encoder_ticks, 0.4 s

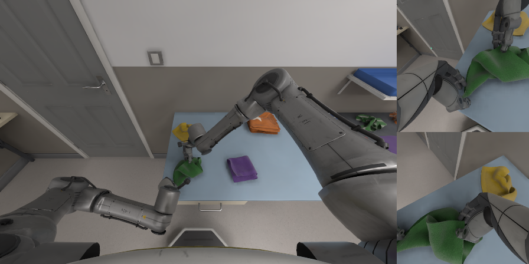R joints 90 19 -125 97 62 -29 95, 530 58 814, -45 -2 -89, 82 39 -42, 21, tips 15 32 134, 25 69 135, 6 69 135, -11 69 131. L joints 32 40 -97 129 1 -103 153, 373 119 785, 7 -28 -96, -69 -71 15, 32, tips 15 -27 134, 25 -75 136, 6 -75 135, -11 -76 131. Torso joints 802. Base. Head 0 48. Camera 134 1 1499, 67 0 -75, 0 -100 0
3069,2266,630,3148,2752,1721,3132,21,15,32,134,25,69,135,6,69,135,-11,69,131,2409,2502,949,3510,2055,881,3790,32,15,-27,134,25,-75,136,6,-75,135,-11,-76,131,802,0,0,2048,2047,2594

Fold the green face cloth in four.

3069,2266,630,3148,2752,1721,3132,9,16,37,135,25,61,136,6,61,135,-11,62,131,2409,2501,949,3510,2055,881,3790,19,16,-33,134,25,-66,136,6,-68,135,-11,-68,131,802,0,0,2048,2048,2594
